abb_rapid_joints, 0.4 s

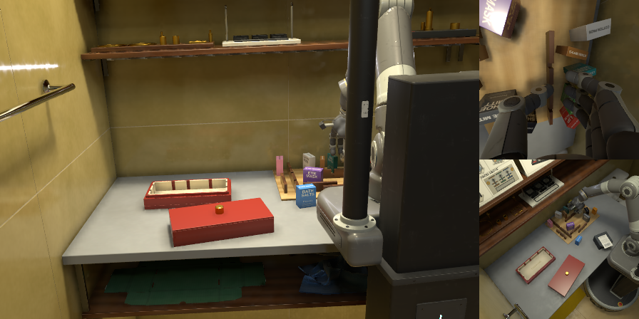R joints 14 25 7 112 -12 27 -4, 649 -78 106, 34 -4 -94, 93 -11 35, 19, tips 0 -22 176, 30 20 178, 0 20 178, -30 20 178. Torso joints 720. Camera -865 492 606, 95 -11 -31, -13 -99 -4
MoveAbsJ [13.7,24.7,6.9,111.6,-12.5,27.5,-3.8], vmax, fine, tool0;
g_MoveTo 19.4;
Set_thumb [0.0,-22.4,175.9];
Set_index [30.3,19.7,178.1];
Set_middle [0.0,20.3,178.1];
Set_ring [-30.3,19.7,178.0];
Set_torso [720.4];

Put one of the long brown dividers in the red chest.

MoveAbsJ [13.0,26.4,6.2,112.5,-12.2,24.2,-2.2], vmax, fine, tool0;
g_MoveTo 19.6;
Set_thumb [0.0,-22.3,176.1];
Set_index [30.3,20.1,178.2];
Set_middle [0.0,20.0,178.2];
Set_ring [-30.3,20.1,178.2];
